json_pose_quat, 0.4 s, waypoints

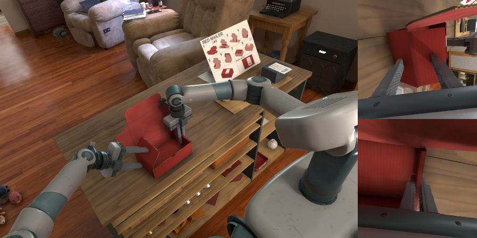R 658 -23 37, 0 0 -100, 14 -99 0, 9. L 628 190 93, 10 -78 -61, 9 -61 79, 66. Base. Camera -35 337 863, 66 -35 -66, -54 -83 -10
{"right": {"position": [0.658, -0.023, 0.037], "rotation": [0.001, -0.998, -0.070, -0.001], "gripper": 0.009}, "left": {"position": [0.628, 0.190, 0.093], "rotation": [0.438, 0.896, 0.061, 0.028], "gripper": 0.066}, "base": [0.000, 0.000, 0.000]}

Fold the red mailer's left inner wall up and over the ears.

{"right": {"position": [0.658, -0.022, 0.037], "rotation": [-0.002, -0.998, -0.069, -0.001], "gripper": 0.000}, "left": {"position": [0.630, 0.172, 0.073], "rotation": [0.267, 0.961, 0.064, 0.019]}}
